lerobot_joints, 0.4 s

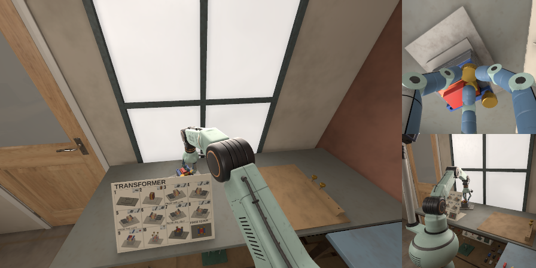R joints -16 52 59 -2 65 -125, 628 180 121, -1 -1 -100, -79 62 0, 20, tips 0 -18 146, 15 9 146, -16 9 146. Torso joints 321. Base. Camera 57 198 734, 84 -11 -53, -13 -99 0
{"j1.pos": -16.2, "j2.pos": 52.5, "j3.pos": 59.0, "j4.pos": -1.8, "j5.pos": 65.2, "j6.pos": -125.0, "grip.pos": 14, "thumb_x.pos": 0.0, "thumb_y.pos": -18.2, "thumb_z.pos": 145.9, "index_x.pos": 15.3, "index_y.pos": 8.8, "index_z.pos": 145.7, "middle_x.pos": -15.9, "middle_y.pos": 9.2, "middle_z.pos": 145.9, "t1.pos": 321.0, "forward.pos": 0.0, "left.pos": 0.0, "turn_left.pos": 0.0}

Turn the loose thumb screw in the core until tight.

{"j1.pos": -16.1, "j2.pos": 52.6, "j3.pos": 59.5, "j4.pos": -1.6, "j5.pos": 64.3, "j6.pos": -164.1, "grip.pos": 15, "thumb_x.pos": 0.0, "thumb_y.pos": -19.2, "thumb_z.pos": 146.9, "index_x.pos": 16.3, "index_y.pos": 9.8, "index_z.pos": 146.7, "middle_x.pos": -16.9, "middle_y.pos": 9.2, "middle_z.pos": 146.9, "t1.pos": 321.0, "forward.pos": 0.0, "left.pos": 0.0, "turn_left.pos": 0.0}
